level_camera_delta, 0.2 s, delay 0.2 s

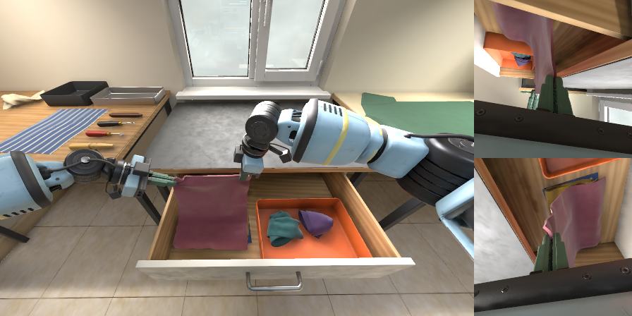R 19 381 327, -20 98 10, -1 10 -99, 3. L -207 400 318, 78 58 23, -19 -13 97, 3. Base. Head 0 43. Camera 611, 0 68 73, 100 0 0

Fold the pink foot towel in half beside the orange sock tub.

R499521514499500498498 L501520513504499510497 B500500500
